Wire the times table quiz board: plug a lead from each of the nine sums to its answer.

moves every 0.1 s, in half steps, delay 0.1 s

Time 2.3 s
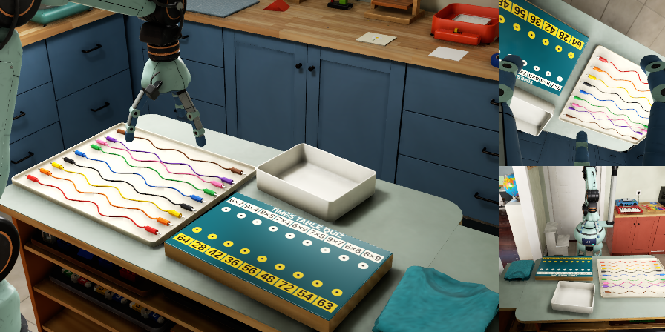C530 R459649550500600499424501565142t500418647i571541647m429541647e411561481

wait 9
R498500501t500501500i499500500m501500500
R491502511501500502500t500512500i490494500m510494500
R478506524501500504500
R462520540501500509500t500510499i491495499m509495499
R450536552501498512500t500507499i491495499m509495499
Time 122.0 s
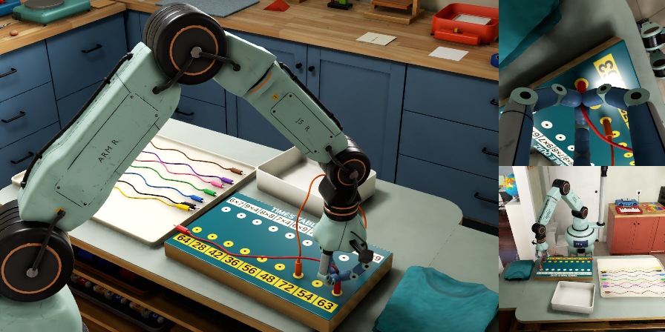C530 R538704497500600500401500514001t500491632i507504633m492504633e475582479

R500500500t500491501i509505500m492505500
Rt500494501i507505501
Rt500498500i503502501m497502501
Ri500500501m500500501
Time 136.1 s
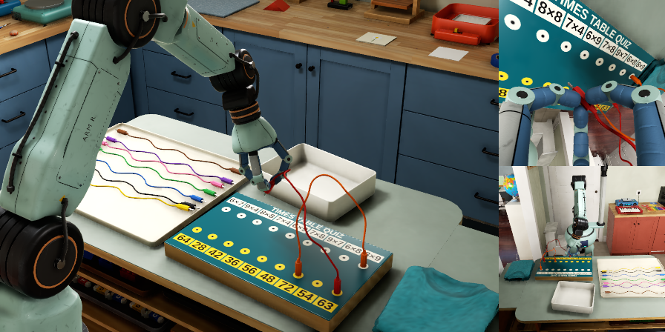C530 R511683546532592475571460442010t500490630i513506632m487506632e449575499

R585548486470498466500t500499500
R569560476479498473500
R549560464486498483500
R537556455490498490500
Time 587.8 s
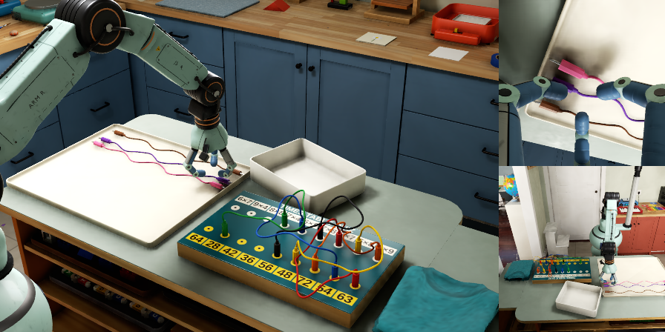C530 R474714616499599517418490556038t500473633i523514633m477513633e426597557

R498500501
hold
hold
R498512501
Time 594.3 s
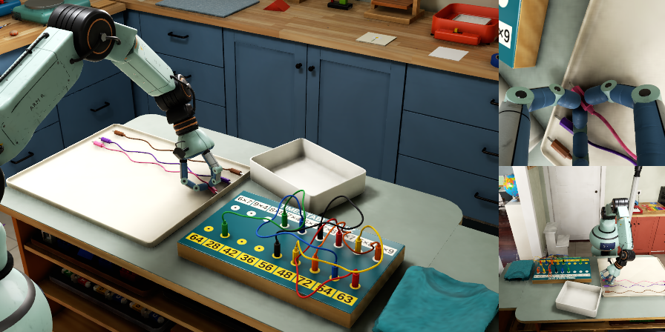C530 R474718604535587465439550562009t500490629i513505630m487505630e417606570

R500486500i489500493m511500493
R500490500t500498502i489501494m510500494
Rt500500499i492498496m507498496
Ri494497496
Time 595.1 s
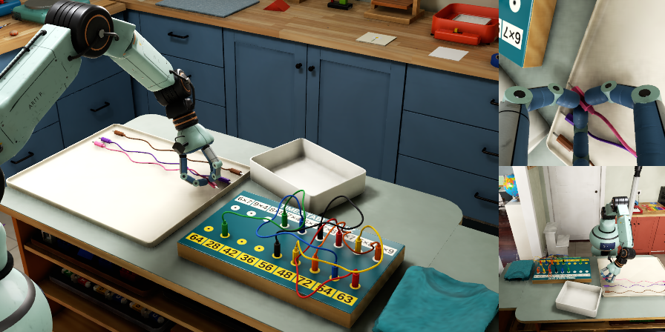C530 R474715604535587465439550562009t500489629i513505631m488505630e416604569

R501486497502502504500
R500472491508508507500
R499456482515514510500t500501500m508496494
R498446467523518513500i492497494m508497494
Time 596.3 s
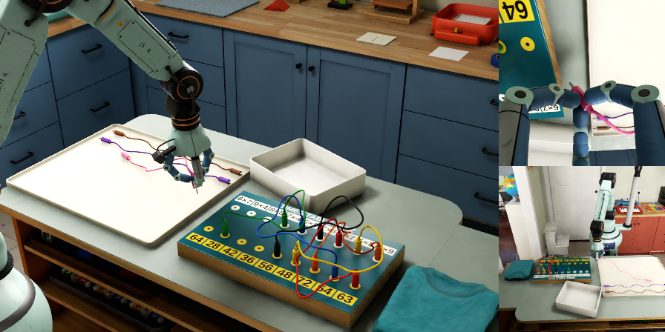C530 R466694571503599512468490594009t500489629i513505631m488505631e411570531

R483502409541524512500
R488504415542522511500t500501500i492498494
R498504421546522509500i492497494m508497494
R513508440543520508500
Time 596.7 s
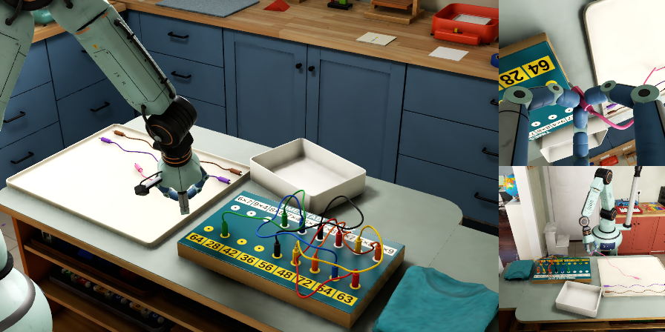C530 R463694551499591542487458590010t500488629i513504631m488505631e412566519

R527518465538516507500
R535528493528512505500
R539532517515506503500
R534528534505502502500
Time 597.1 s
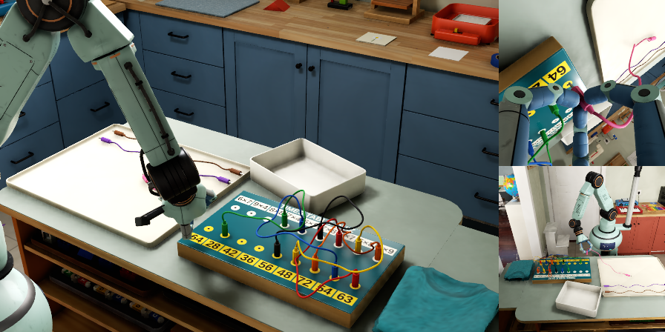C530 R468697543502575566501434575010t500488629i513504631m488505630e426573510

R529522537
R522516531
R513508520
R508502511
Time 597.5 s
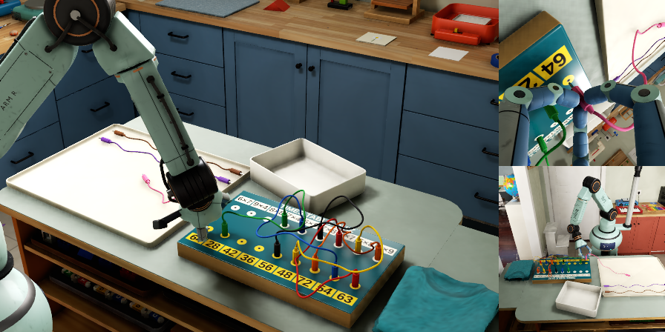C530 R474703550501573568502432573010t500488629i513504631m488505630e432578513

R505500504
hold
R500500500502500499500
hold
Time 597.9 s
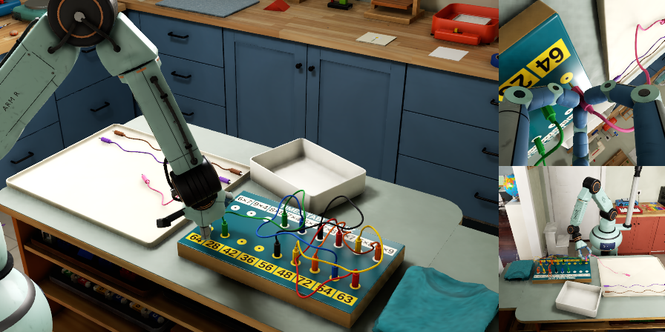C530 R475703552502574568502432573010t500488629i513504631m488505630e433579514

hold
R498502501492502502500
R497506504487502505500
R497504504488500504500
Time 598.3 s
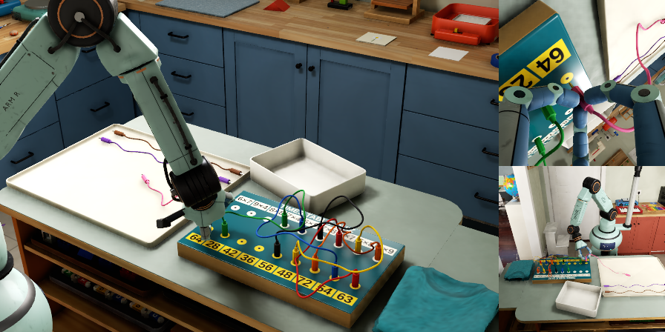C530 R475703552502574567503433574010t500488629i513504631m488505630e432579514

R500502500
hold
hold
hold
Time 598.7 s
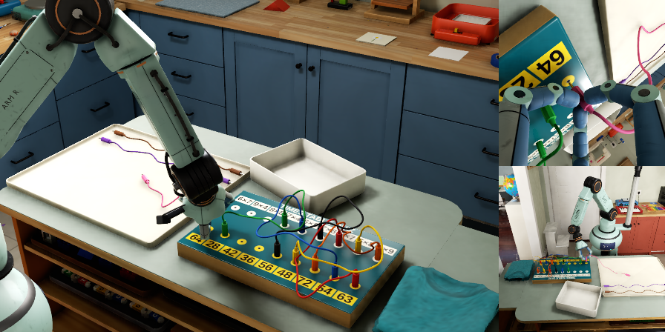C530 R475704552501578563504437578010t500488629i513504631m488505630e432578516

R497502499m507497494
R497504499
R500504500
R500504500i492496493m508497494
R499504498
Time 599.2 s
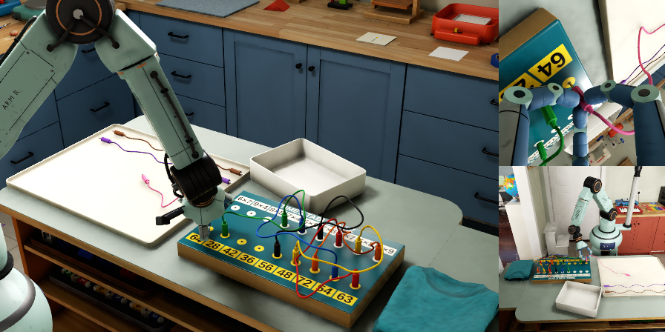C530 R475705552501578563504437578010t500488629i513504630m488505630e432579516

R499504498t500502499
Ri491496493
R500502500m509497494
hold
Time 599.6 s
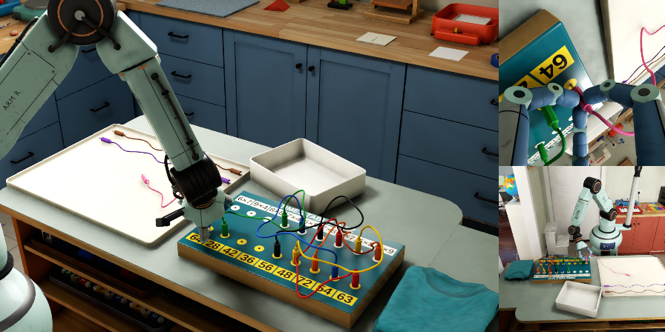C530 R475705552501578563504437578010t500488629i513503630m488504630e432579516

Ri490498493
Rm508496494
hold
hold
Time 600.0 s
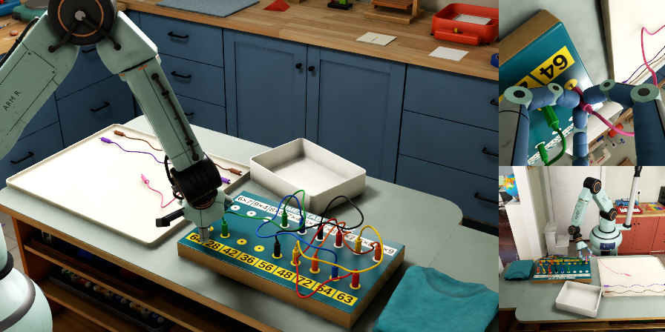C530 R475705552501578563504437578010t500488629i513503630m488504630e433579516

Rm509496494
hold
Rt500503499
hold
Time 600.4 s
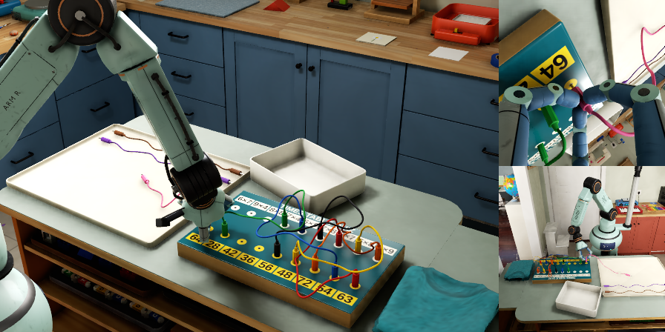C530 R475705552501578563504437578010t500488629i513503630m487504630e432579516

hold
R501498502491500500500t500502500i490498494
R501500502482500501500
R501500502475500500500t500501500i491499494
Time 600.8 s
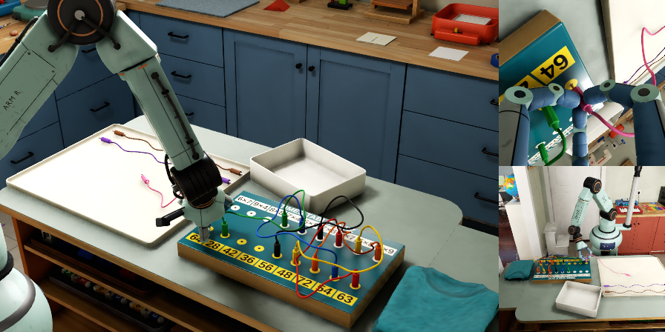C530 R475705552500579561504439579009t500489629i513503630m487504630e432578516

R500500500470500500500m509497494
R500500500466500500500i492499495m508497494
R501498502464500501500i493500496m508498495
R502498504464500501500t500499500m507498495
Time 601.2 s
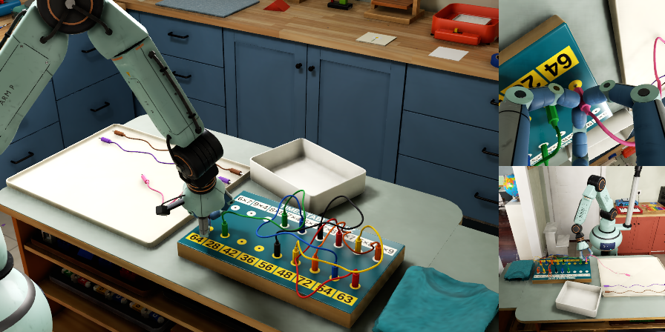C530 R475706551500591542504458590009t500489629i513503629m487504630e426575521

R502500504464500501500
R499502503466500500500t500500499i494500497m507500496
R501500502468500499500t500501499i493500497
R500500500473500501500t500503498i492499496m508499495
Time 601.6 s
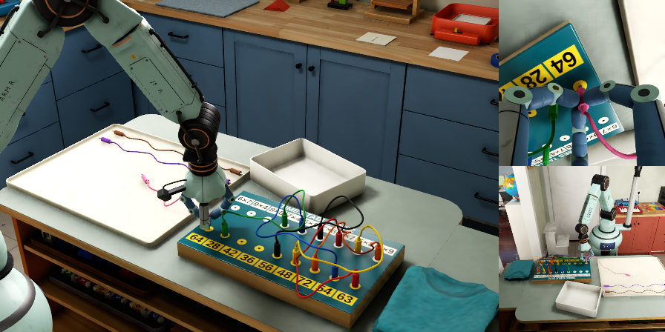C530 R475706551500599517504483599009t500488629i512504629m487503630e423574526

R500502500476500502500i491498495m509498494
R500502500487500500500
hold
Rm509498495
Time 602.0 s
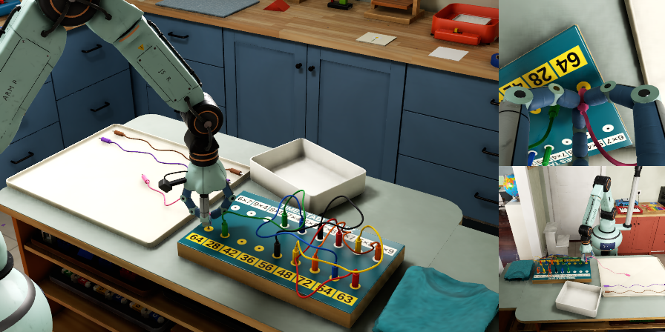C530 R475706551500600501504499600009t500489629i512505630m487504630e422576530

Rt500501499i492498495
hold
R498504501t500502499i491497494m509498494
R499506503
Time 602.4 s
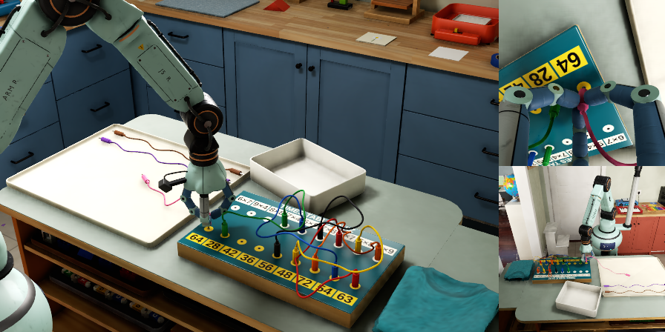C530 R475706551500600501504499600009t500488629i512505630m487504630e422576530

R499506503
R499508503
hold
R500508500
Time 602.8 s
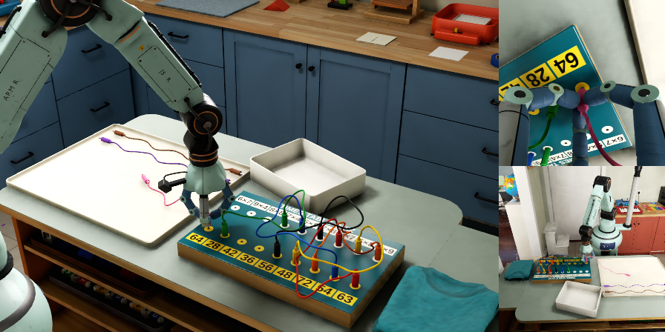C530 R475707552500600501504499600009t500489629i512504629m487504629e422576531

hold
R500506500498500501500
hold
hold
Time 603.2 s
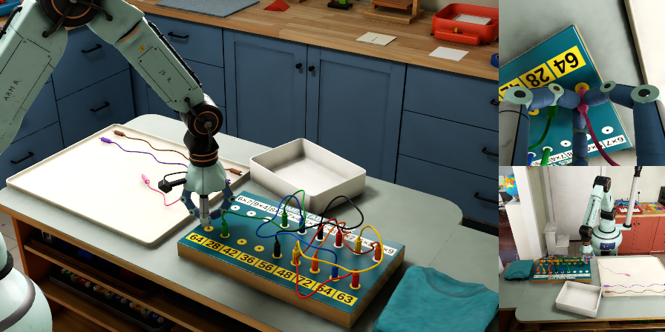C530 R475707552500600500504500600009t500489629i512504629m487504629e422576531

R500504500t500503499i489496493m512496493
R500502500t500509494i482492485m519492485
R500506500t500512492i479491481m521490482
R500510500
R500514500m522490481
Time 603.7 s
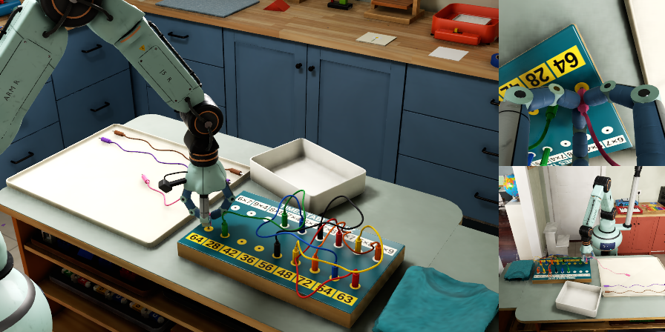C530 R475707552500600500504500600009t500489629i512504629m487504629e423576531

R500514500
R500516500
R500520500
R499522498
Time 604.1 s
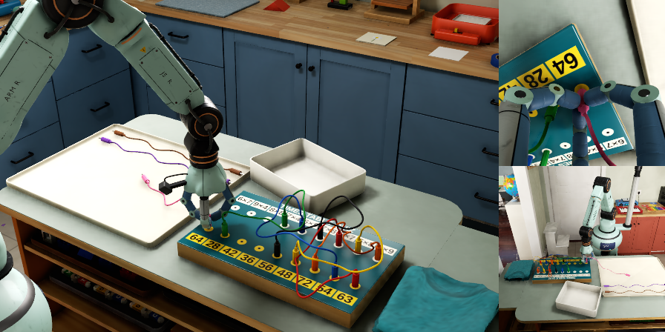C530 R475708552500600500504500600009t500489628i512505629m487504629e423577531

R497526499
hold
Rt500512491i479491483m522491482
hold
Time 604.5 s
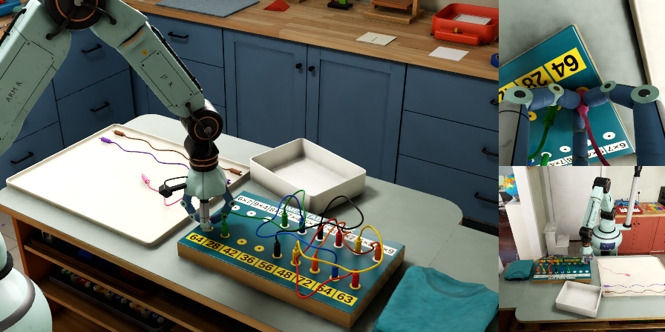C530 R475710552500600500504500600009t500489628i512504628m487504629e424578532

hold
R500508500
R500502500
R500498500
R500496500
hold
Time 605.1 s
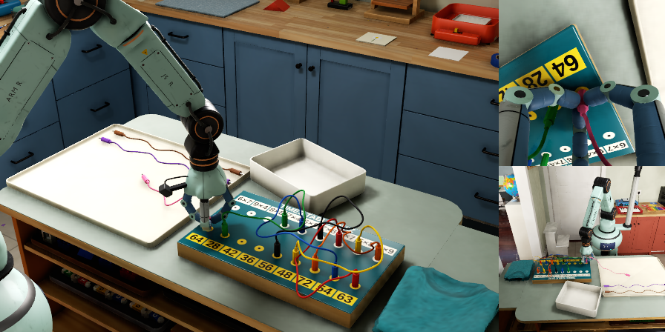C530 R475709552500600500504500600008t500489629i512504629m487504630e424578532

hold
Rt500510493i484492487m517492486
Rt500503498i494497496m507497496
R500500500t500499500i501500500m499500500
Rt500497500i503502500m497502500
Rt500495500i504503500m495503500
Rt500487503i510507502m491507501
Rt500489503i507506503m493506502
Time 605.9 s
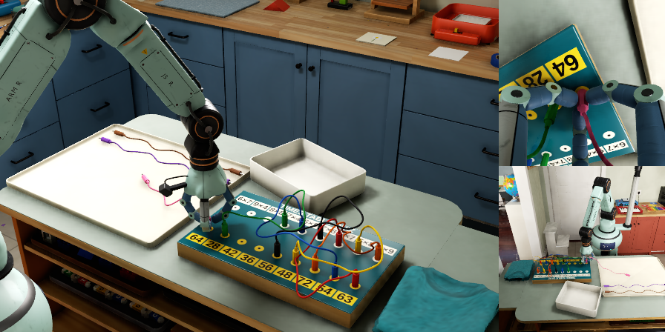C530 R475709552500600500504500600016t500485629i515506630m484506630e424577531

Rm496505502
Ri502502501
hold
Ri501501500
R500498500
R500486500
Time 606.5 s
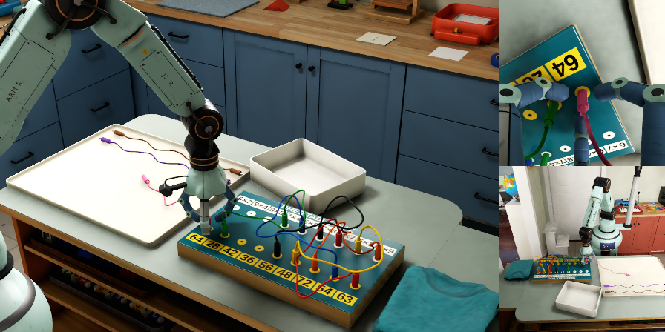C530 R475709552500600500504500600033t500475632i522512632m479512632e424577532

R500470500
R500448500
R498430501
R495420507503506501500
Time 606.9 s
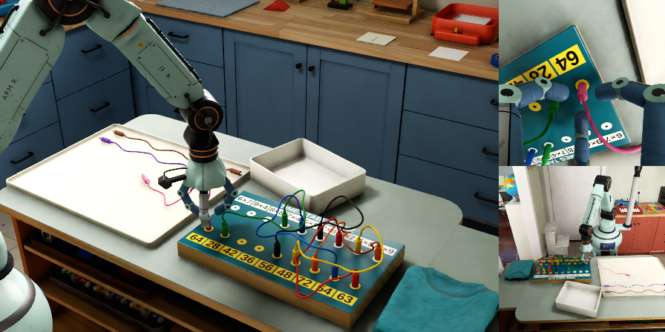C530 R475702552500600500504500600034t500475632i522512632m479512632e420574530

R490416515504516503500
R480432531505532504500
R471460547507550508500
R460486565511570512500
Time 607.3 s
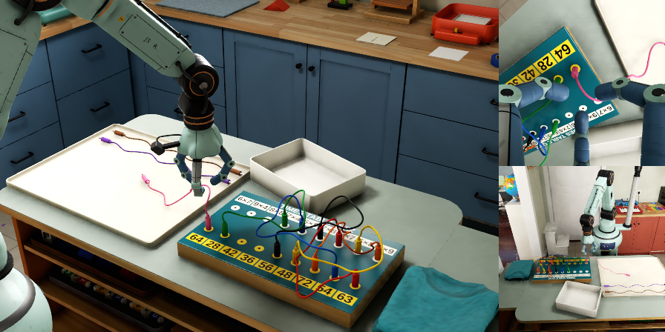C530 R472685555499600502517498599034t500475632i522512632m479512632e410567526

R452506579513584516500t500505500i496498500m504498500
R448520585510590519500
R446528586508592523500t500500501i499500500m501500500
R445532587508594527500t500504498i494497496m506497496
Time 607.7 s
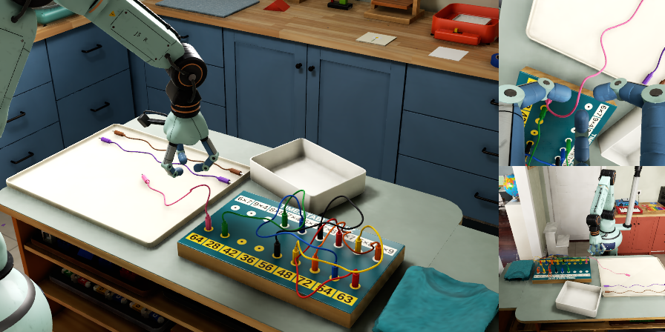C530 R462685572493599512569496572028t500479632i519511632m481511632e408567529

R448532585508592527500t500501500i498499500m501499500
R446532586506594531500t500504498i494496497m506496497
R445532587505592534500t500498501i502501502m498501502
R446532586502588538500t500499501i502501502m498501502
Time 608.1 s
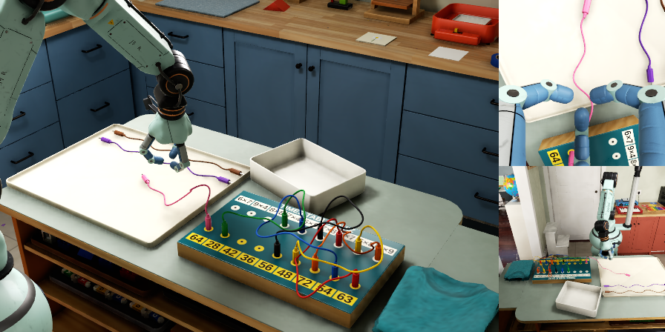C530 R450692591485596524599513509021t500481632i516509631m484509631e409571536

R446534586501588540500
R451534581499582539500m499501501
R454536575498576538500
R464544560499560532500
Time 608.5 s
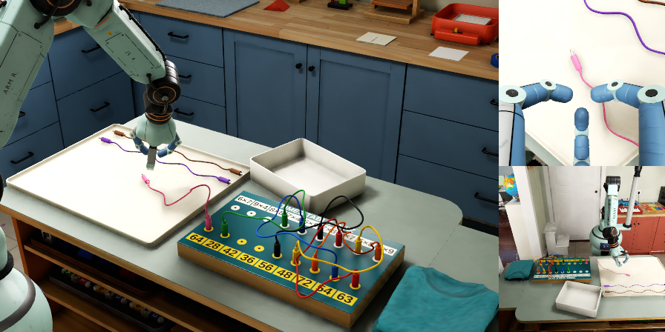C530 R437700612477590536571541443024t500480633i517510633m483510633e411578547

R474552544500546525500
R487554526500528516500
R493550513499512507500
R497536504
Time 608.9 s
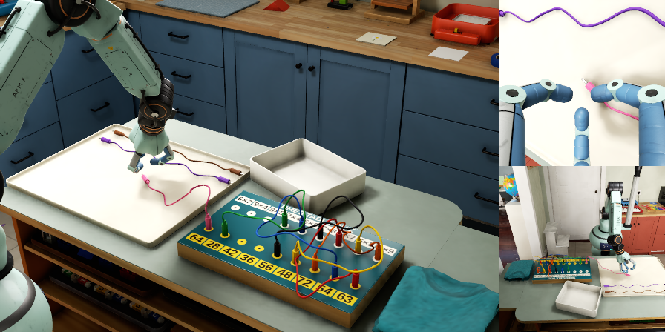C530 R431709621474587542545549426024t500480633i517510633m483510633e414584553

R500524500
hold
R500504500
hold
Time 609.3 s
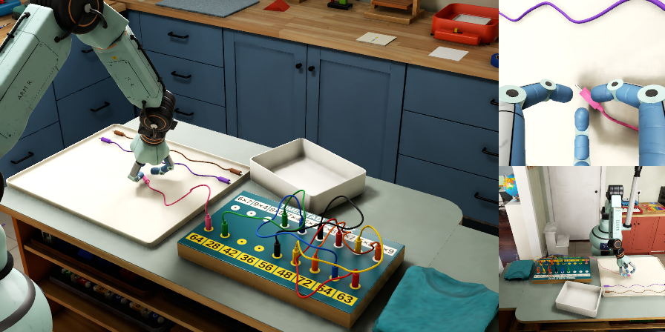C530 R431715621474587542544550425024t500480633i517510633m483510633e416587556

hold
R499500498500502500500
R500502496500508500500
R500506491502516499500
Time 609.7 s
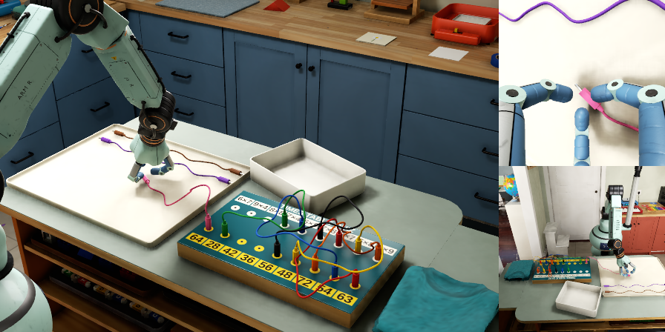C530 R431715621475587543544550425024t500480633i517510633m483510633e416587556

R499508494502514499500
R498510496
R500510500
R500510500
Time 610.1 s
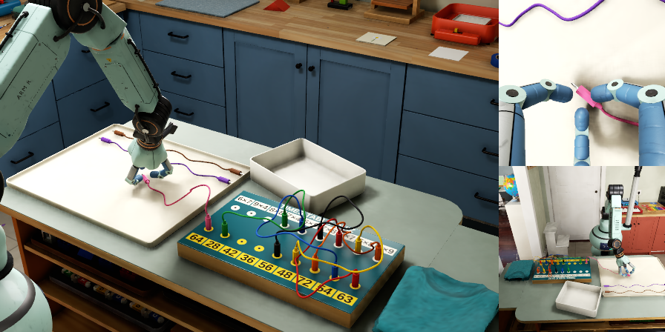C530 R431716620479587545537550422024t500480633i517510633m483510633e415587555

R500510500
R500508500
R500506500
R500506500
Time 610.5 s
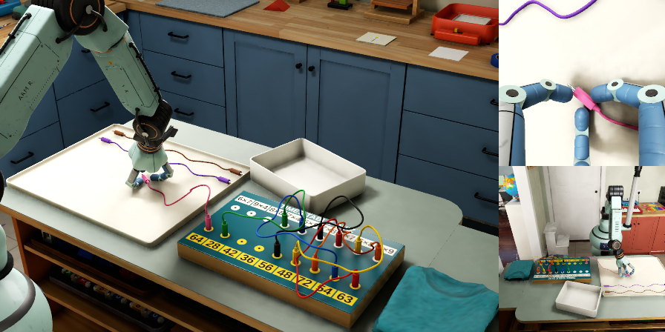C530 R431718620478587545537550422024t500480633i517510633m483510633e416588556

R500508500
R500508500
R500498500
hold
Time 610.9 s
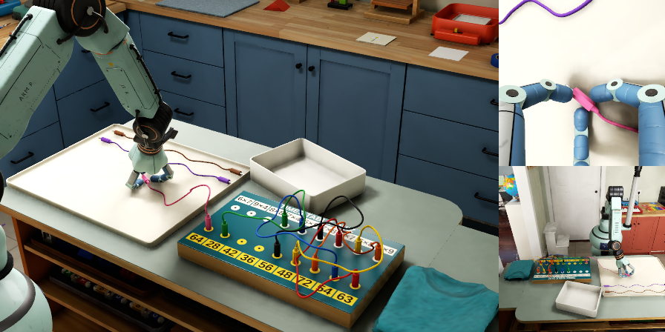C530 R431719620479587545537550422023t500480633i517509632m483509632e416589557

Ri500501500
hold
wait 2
R500502500t500502499i498499499m502499499
Rt500505498i494497497m506497497
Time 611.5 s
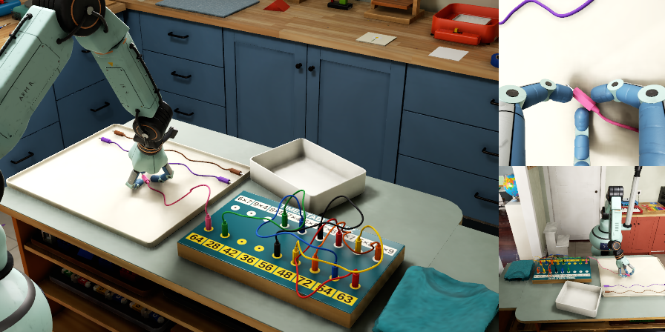C530 R431719620478587545537550422023t500480632i517510632m483510632e416589557

R501502502t500505500i496498500m504498500
Ri497498501m503498501
Rt500499501i500500501m500500501
Rt500502498i495497496m505497496
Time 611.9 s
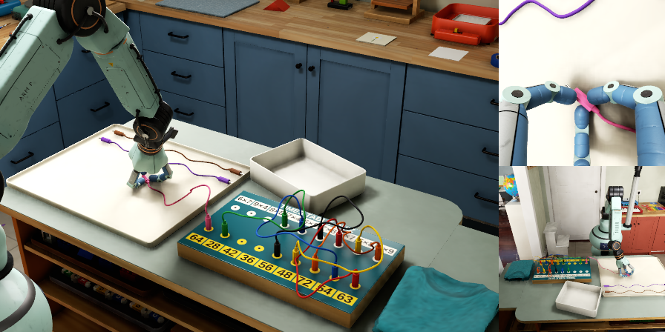C530 R431719620478586545538550422015t500484632i513508632m487508632e416589557

R500502500t500506495i490494492m510494492
Rt500508495i489494491m512493491
Ri489495492m511495492
Rt500502501i488496492m512496492
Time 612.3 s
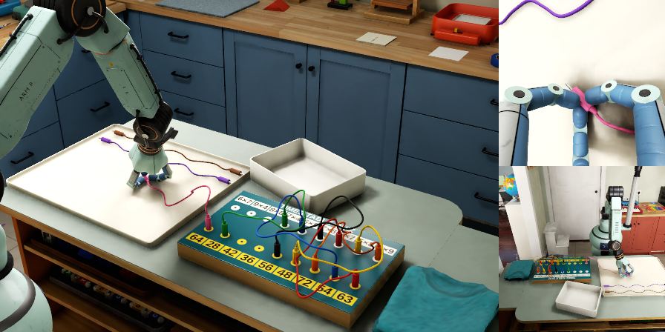C530 R431719620478586545537550422009t500490627i513505631m488504631e416589557

R500496500t500499503i487496491m512498492
R500492500
R500488500t500498503i488496491m512499492
R500484500i489497492m512500492
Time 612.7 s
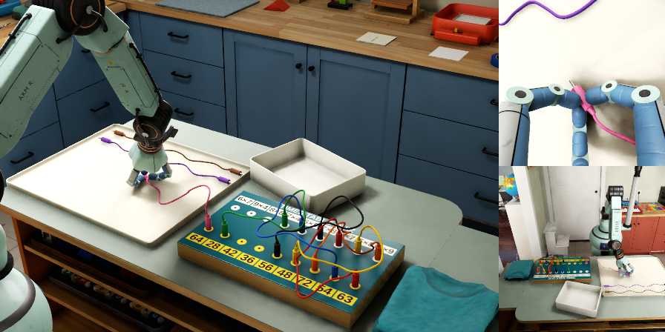C530 R431718620479586545537550422009t500489629i513506631m488504631e416588556

R500482500t500499501i490498493m510501494
R500484500
Rt500499501i491498493m510502494
R499498498t500499501i490498493
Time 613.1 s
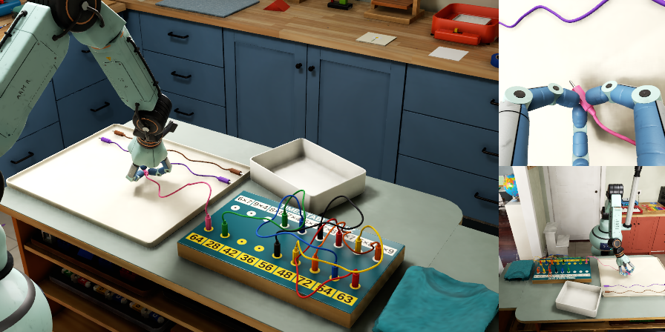C530 R431715620479587545538550422010t500488629i513506631m488505631e415586555

hold
R500500500
Rt500501500i488497492m511499493
hold
